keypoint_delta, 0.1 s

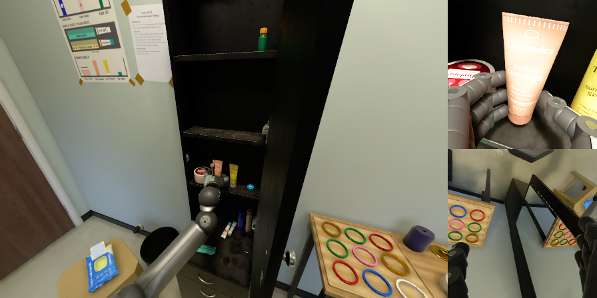R 298 191 52, -24 93 30, -97 -20 -16, 126, tips 0 -75 145, 23 74 147, 0 74 147, -23 74 147. L -34 450 637, 7 27 96, 100 -1 -8, 33, tips 0 26 145, 23 -25 147, 0 -24 146, -23 -23 146. Base. Head 17 25. Camera 817, 0 43 90, 100 0 0

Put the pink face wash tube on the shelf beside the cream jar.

R500500500 L501510511486500501516500499t500490497i500508498m500506498r500503499 B500500500
